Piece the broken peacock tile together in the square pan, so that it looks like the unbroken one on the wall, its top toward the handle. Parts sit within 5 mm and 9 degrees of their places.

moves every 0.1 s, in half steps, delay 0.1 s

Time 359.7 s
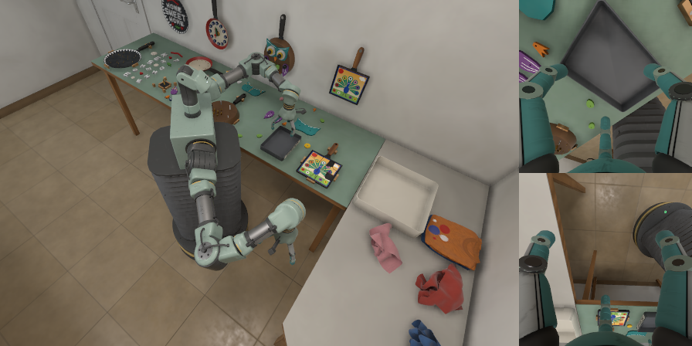C553 R531732343500600500453500588142t500418647i571541647m429541647e471703321 L545752523498600504560504420113t500565647i555468647m445468647e501687575

L393498602504442500500t500493500i490506500m510506500
L388498605505442501500t500492500i490506500m510506500
L386498606507444500500t500492500i490506500m510506500
L388498608507444500500t500492500i490506500m510506500
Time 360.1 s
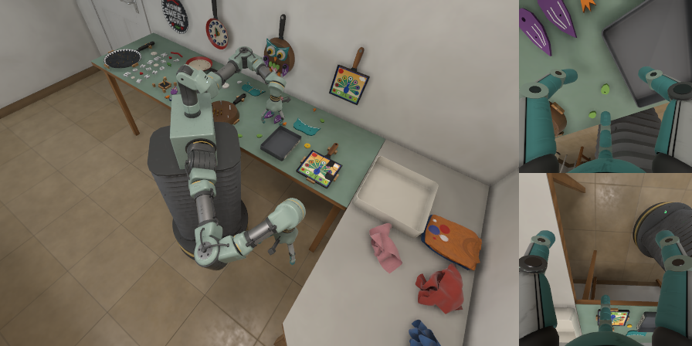C553 R531732343500600500453500588142t500418647i571541647m429541647e471703321 L527752541498600506584505447089t500557647i543475647m457475647e483689592

L388498608506444499500t500492500i489506500m511506500
L388498608506444499500t500491500i490505500m510505500
L386500606506444499500t500488500i495503500m505503500
L386498606506444499500t500488500i497502500m503502500
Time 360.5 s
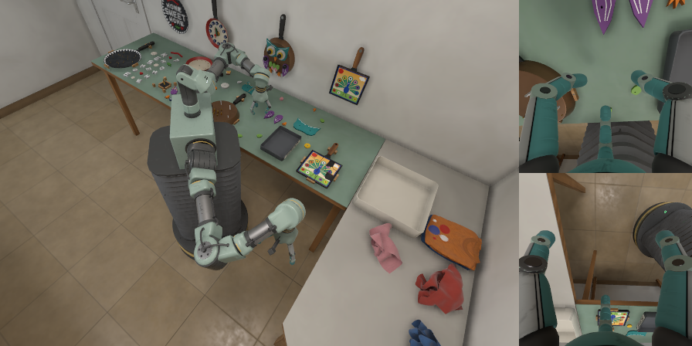C553 R531732343500600500453500588142t500418647i571541647m429541647e471703321 L507752560496600508598506480063t500547647i531482647m469482647e458692604

L388498608506442499500
L388498608508444498500t500497499i493504498m507504498
L388500608509444499500t500496500i499500500m501500500
L386498606511444498500t500495499i495503499m505503499
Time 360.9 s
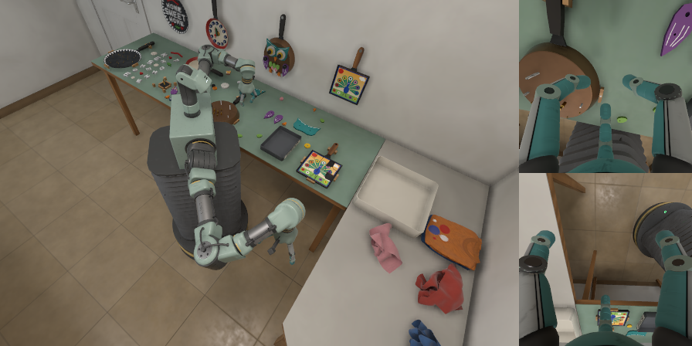C553 R531732343500600500453500588142t500418647i571541647m429541647e471703321 L486752580494599510599504516050t500536647i527484646m473484646e429699608

L388498605510444497500t500500501i502499501m497499501
L388498605510444497500t500499500e371524464
L388500608510444497500e376492458
L387498610510444497500i502499500m499499500e388474453
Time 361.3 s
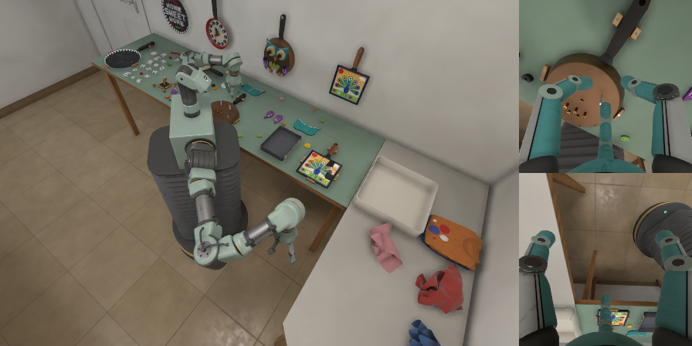C553 R531732343500600500453500588142t500418647i571541647m429541647e471703321 L466752599493599512587500549047t500533647i526485647m473485647e403707604

L387496610511444496500
L388494608510444494500
L389498607510444494500e433488459
L389498607510444494500e445492463
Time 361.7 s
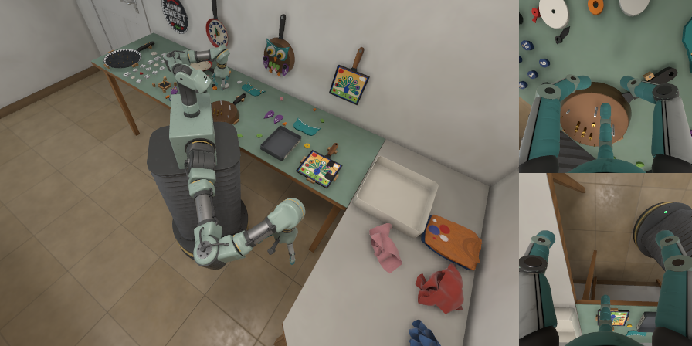C553 R531732343500600500453500588142t500418647i571541647m429541647e471703321 L443752621491598515561494579048t500532646i528484647m472484647e380704593

L389498607511446496500e458498469
L386498606510444494500e467494476
L386498606512444493500e475490482
L386498606512444493500e490498492
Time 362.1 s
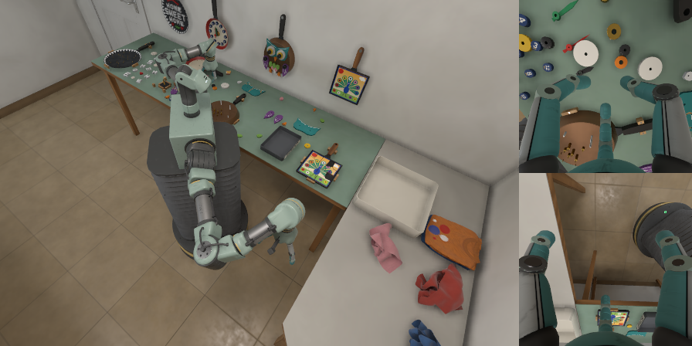C553 R531732343500600500453500588142t500418647i571541647m429541647e472703321 L426752638489598517534488593048t500532646i528484647m472484647e375703589

L388498605512446493500e498498501
L388500605512446493500e508498509
L389502607514446492500
L397514600514444492500
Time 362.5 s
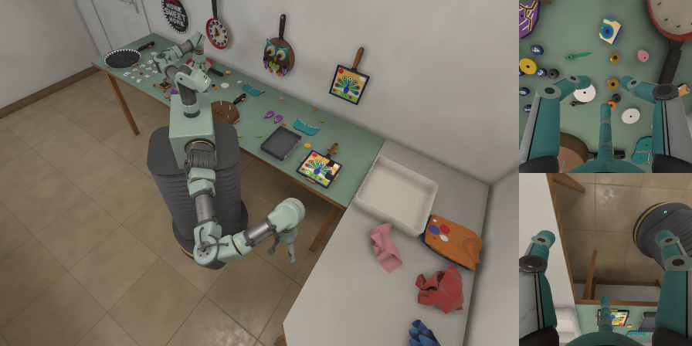C553 R531732343500600500453500588142t500418647i571541647m429541647e472703321 L402752660487597519495480598048t500532646i528484647m472484647e375702589

L408534588513446490500
L431556567512450493500e541526529
L455570546512454493500e531536521
L480568524510464494500e519540512
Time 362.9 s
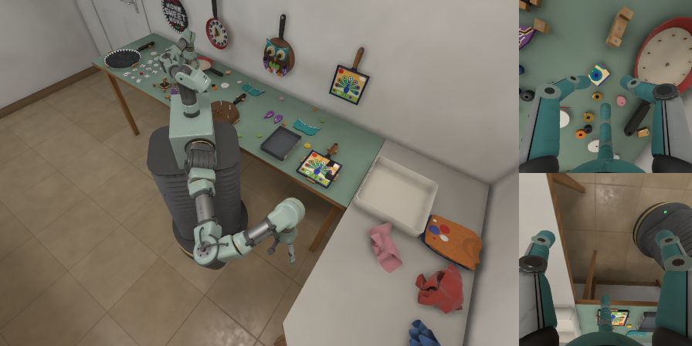C553 R531732343500600500453500588142t500418647i571541647m429541647e472703321 L387758674486597521465475590048t500532646i528484647m472484647e381705593

L492558510507474496500
L499536503
L500516500502494499500
hold
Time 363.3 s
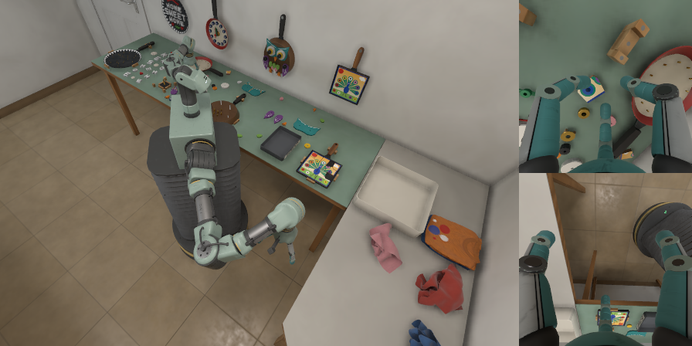C553 R531732343500600500453500588142t500418647i571541647m429541647e472703321 L384769677484596523448473581048t500532646i528484647m472484647e383711594

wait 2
L499498498
hold
L500500496
hold
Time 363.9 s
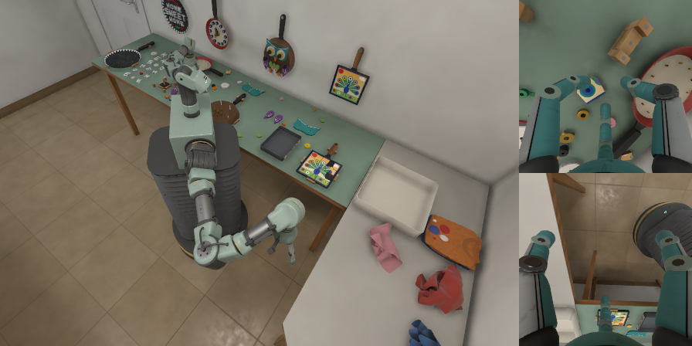C553 R531732343500600500453500588142t500418647i571541647m429541647e472703321 L385770677485596523448472581048t500532646i528484647m472484647e383712594

hold
hold
L503506493
L508516490
L511524491
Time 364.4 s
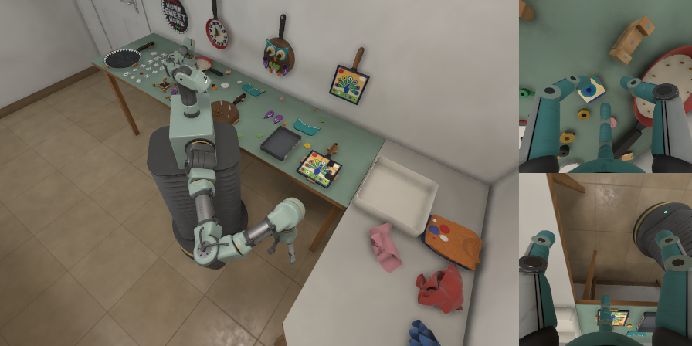C553 R531732343500600500453500588142t500418647i571541647m429541647e472703321 L385770676485596523448472581048t500532646i528484647m472484647e383712594

L509528492
L506526494502502499500
L502522496t500496500i496502500m504502500
L499514498t500488500i490506500m510506500
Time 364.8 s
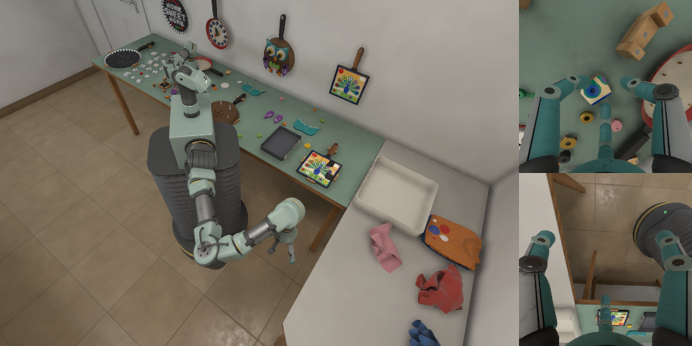C553 R531732343500600500453500588142t500418647i571541647m429541647e472703321 L387776675485596523448472581048t500532646i528484647m472484647e382715593

L497508499i490506500m510506500
Lt500498499i497502499m503502499
L497502499t500499498i493502496m507502496
Lt500496497i488504494m512504494
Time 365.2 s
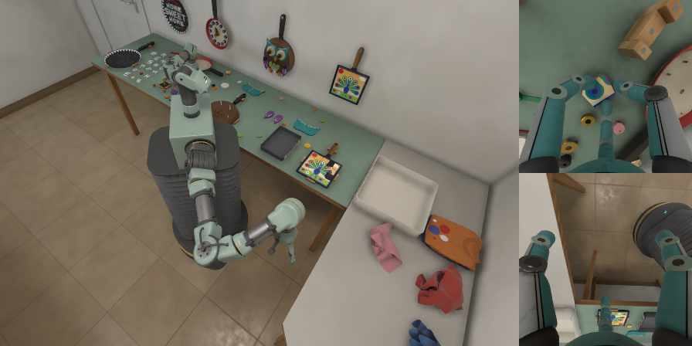C553 R531732343500600500453500588142t500418647i571541647m429541647e472703321 L387777675485596524448472581033t500522646i524489647m476489648e382716593

Lt500493497i486506494m515506494
hold
hold
hold
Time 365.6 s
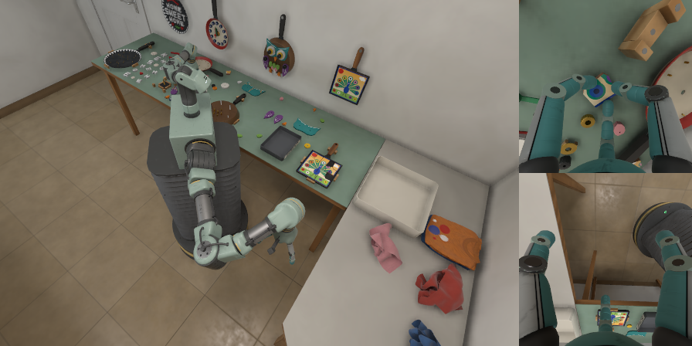C553 R531732343500600500453500588142t500418647i571541647m429541647e472703321 L387778675485596524448472581029t500517643i524492646m477492646e382716593

hold
L497492499
L497486499
L499474498
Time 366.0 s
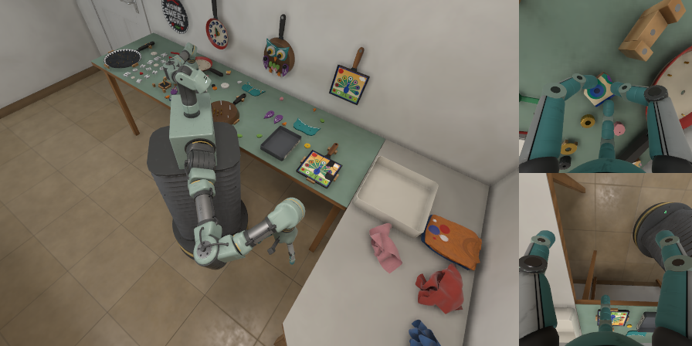C553 R531732343500600500453500588142t500418647i571541647m429541647e472703321 L387777675485596524448472581028t500517643i524492646m477492646e382716593

L500464500
L500456500
L499456498
L499470498
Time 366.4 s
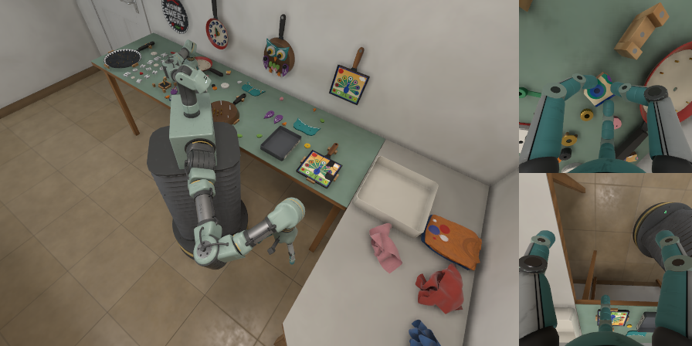C553 R531732343500600500453500588142t500418647i571541647m429541647e472703321 L387772675485596524448472581028t500517643i524492646m477492646e381713593

hold
hold
hold
hold
L499496498
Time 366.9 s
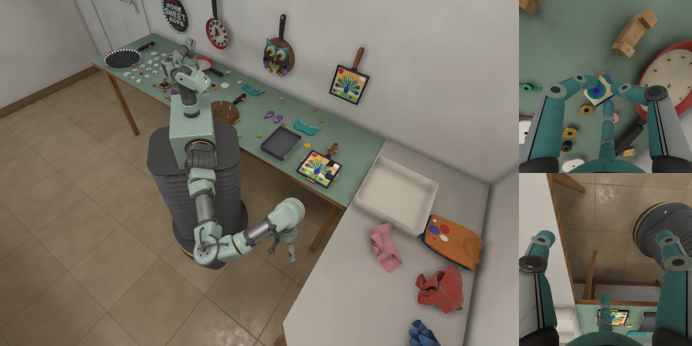C553 R531732343500600500453500588142t500418647i571541647m429541647e472703321 L387768675485596524448472581028t500517643i524492646m477492646e381711593

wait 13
L499482498e501500502
L499464498
L499440498
L497428499
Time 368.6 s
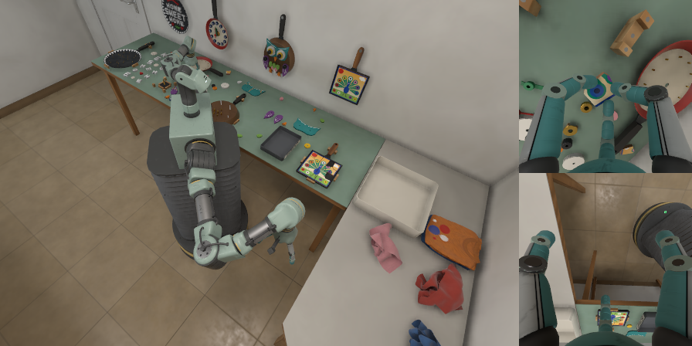C553 R531732343500600500453500588142t500418647i571541647m429541647e472703321 L387766675485596524448472581028t500517643i524492646m477492646e381710593

L499428498
L499438498
L499462498
hold
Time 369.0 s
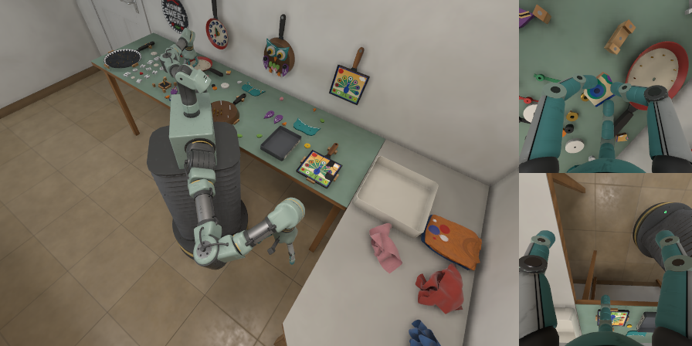C553 R531732343500600500453500588142t500418647i571541647m429541647e472703321 L387754675485596524448472581028t500517643i524492646m477492646e381703593

hold
hold
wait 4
B501498497
B505491485
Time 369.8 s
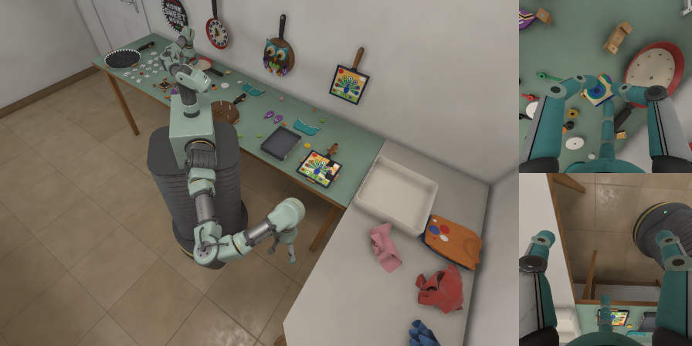C553 R531732343500600500453500588142t500418647i571541647m429541647e471703321 L387752675485596524448472581028t500517643i524492646m477492646e381702593

B511480467
B516468450
B519461441
B519460439
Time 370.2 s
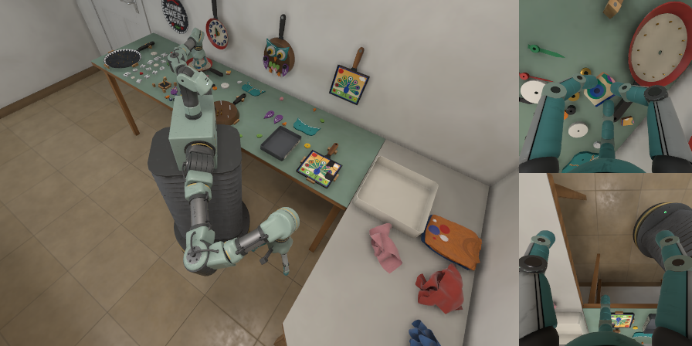C553 R525731330500600500460501592142t500418647i571541647m429541647e464703312 L409753673488596524455473585028t500517643i524492646m477492646e396702590

B517465445
B513474458
B507486476
L491508512
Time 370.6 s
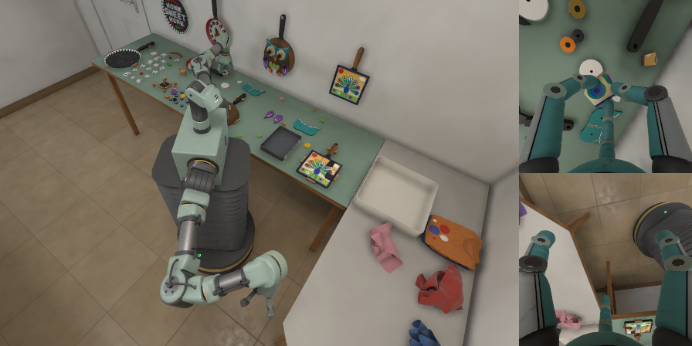C553 R514733300500600501475499597142t500418647i571541647m429541647e450703295 L453751657491596527469471591028t500517643i524492646m477492646e427702580

hold
hold
hold
hold
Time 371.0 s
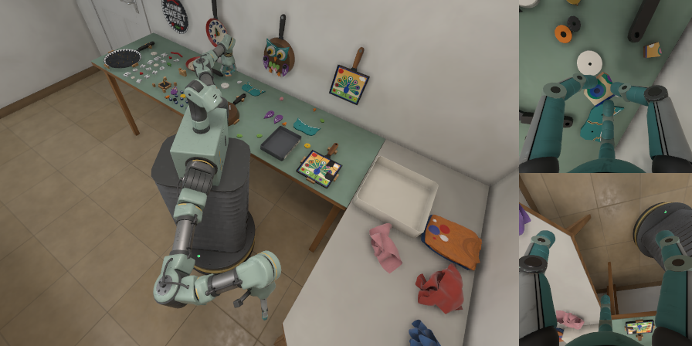C553 R511731301500600500477500597142t500418647i571541647m429541647e448703294 L455753658492596526470472591028t500517643i524492646m477492646e429702580

hold
hold
hold
hold
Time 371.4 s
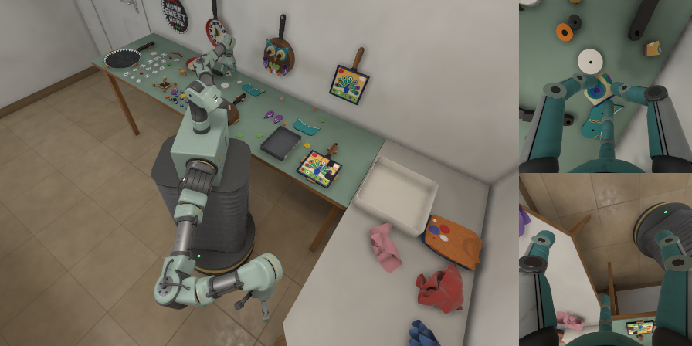C553 R511732299500600500477500597142t500418647i571541647m429541647e448703294 L456752657492596527470472591028t500517643i524492646m477492646e429702580

hold
hold
hold
hold
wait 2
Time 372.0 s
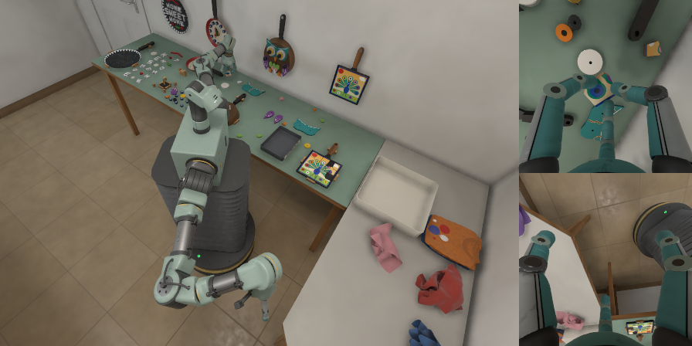C553 R511732300500600500477500597142t500418647i571541647m429541647e448703294 L456752657492596527470472591028t500517643i524492646m477492646e429702580

hold
L508498486
L519498470500502500500
L534498449500506500500
L548496433497510499500
L563496415497512499500
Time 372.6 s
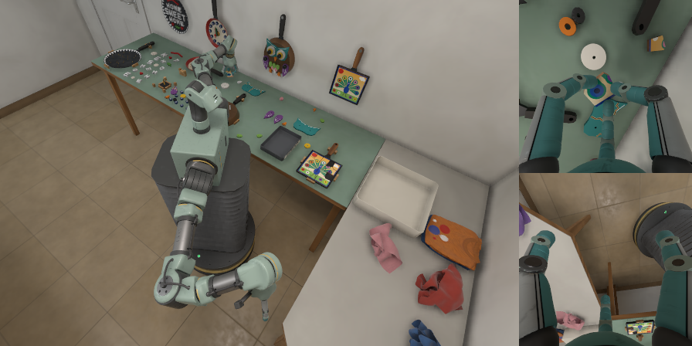C553 R511732300500600500477500597142t500418647i571541647m429541647e448703294 L460752652492596527472472592028t500517643i524492646m477492646e425702578

L577496400497514499500e477502493
L585498385497514499500e485504495
L593498379497514499500e498504501
L595498375497514499500e511502507
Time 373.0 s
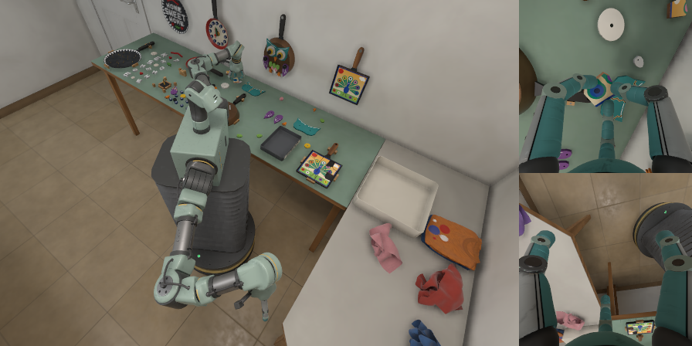C553 R511732300500600500477500597142t500418647i571541647m429541647e448703294 L475752633494596527480473594028t500517643i524492646m477492646e422702577

L597498374497516499500e526502512
L597498374496516498500e541504513
L595498375496516498500e554502519
L595498375497514499500e569502521
